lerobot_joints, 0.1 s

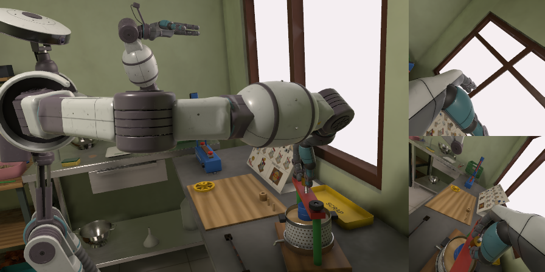R joints 103 68 -102 72 131 -69 -75, 687 -527 238, 0 2 -100, 35 94 2, 22, tips 22 36 153, 34 77 155, 9 78 155. L joints 74 16 -16 134 17 -110 112, 610 95 721, 71 -68 -17, -69 -72 3, 119, tips 21 14 152, 30 -130 154, 6 -130 154. Torso joints 556. Base. Camera 109 -1245 631, 35 90 -26, 92 -38 -11
{"right_j1.pos": 102.9, "right_j2.pos": 67.9, "right_j3.pos": -101.5, "right_j4.pos": 72.2, "right_j5.pos": 131.2, "right_j6.pos": -69.3, "right_j7.pos": -75.3, "right_grip.pos": 18, "right_thumb_x.pos": 21.7, "right_thumb_y.pos": 35.7, "right_thumb_z.pos": 153.1, "right_index_x.pos": 33.6, "right_index_y.pos": 77.4, "right_index_z.pos": 155.1, "right_middle_x.pos": 9.3, "right_middle_y.pos": 78.4, "right_middle_z.pos": 154.5, "left_j1.pos": 74.0, "left_j2.pos": 16.4, "left_j3.pos": -16.4, "left_j4.pos": 134.0, "left_j5.pos": 17.3, "left_j6.pos": -109.6, "left_j7.pos": 111.6, "left_grip.pos": 100, "left_thumb_x.pos": 21.4, "left_thumb_y.pos": 13.5, "left_thumb_z.pos": 151.9, "left_index_x.pos": 29.9, "left_index_y.pos": -129.6, "left_index_z.pos": 153.6, "left_middle_x.pos": 5.8, "left_middle_y.pos": -130.1, "left_middle_z.pos": 154.5, "t1.pos": 556.4, "forward.pos": 0.0, "left.pos": 0.0, "turn_left.pos": 0.0}

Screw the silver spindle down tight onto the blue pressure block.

{"right_j1.pos": 102.9, "right_j2.pos": 68.0, "right_j3.pos": -101.5, "right_j4.pos": 72.2, "right_j5.pos": 131.2, "right_j6.pos": -69.3, "right_j7.pos": -75.4, "right_grip.pos": 5, "right_thumb_x.pos": 21.7, "right_thumb_y.pos": 43.7, "right_thumb_z.pos": 151.2, "right_index_x.pos": 32.7, "right_index_y.pos": 72.9, "right_index_z.pos": 153.2, "right_middle_x.pos": 8.3, "right_middle_y.pos": 75.0, "right_middle_z.pos": 152.7, "left_j1.pos": 74.1, "left_j2.pos": 16.4, "left_j3.pos": -16.5, "left_j4.pos": 133.9, "left_j5.pos": 17.3, "left_j6.pos": -109.6, "left_j7.pos": 111.6, "left_grip.pos": 100, "left_thumb_x.pos": 21.3, "left_thumb_y.pos": 13.5, "left_thumb_z.pos": 151.9, "left_index_x.pos": 29.9, "left_index_y.pos": -129.5, "left_index_z.pos": 153.6, "left_middle_x.pos": 5.8, "left_middle_y.pos": -130.0, "left_middle_z.pos": 154.5, "t1.pos": 556.3, "forward.pos": 0.1, "left.pos": 0.0, "turn_left.pos": 0.0}
